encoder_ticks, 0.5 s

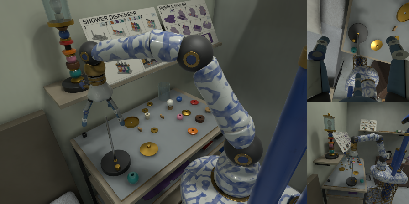R joints -29 24 1 76 0 80 132, 493 243 291, 0 0 -100, -22 -98 0, 142, tips 0 -82 147, 71 41 147, -70 41 147. Torso joints 550. Base. Camera -98 485 734, 65 -54 -54, -66 -75 -5
1720,2323,2055,2909,2046,2959,3548,142,0,-82,147,71,41,147,-70,41,147,550,0,0,2048

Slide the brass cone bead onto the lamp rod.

1756,2259,2018,3002,2038,2899,3561,126,0,-70,147,60,34,147,-61,35,147,550,0,0,2048
